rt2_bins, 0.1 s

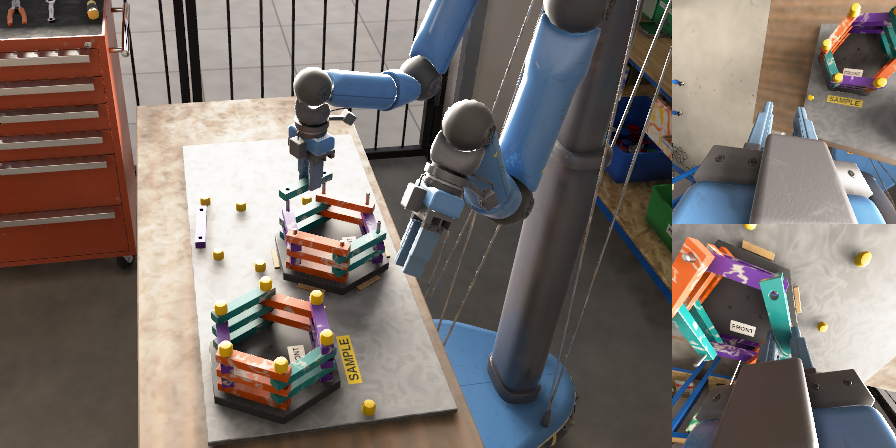R 488 17 1036, 0 0 -100, 50 -86 0, 21. L 425 516 1227, 41 36 -84, 1 -92 -39, 32. Base. Camera 743 1385 2020, -18 -76 -62, -98 19 4

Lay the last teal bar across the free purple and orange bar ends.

0 128 128 127 127 128 128 255 128 128 128 128 128 128 168 128 128 128
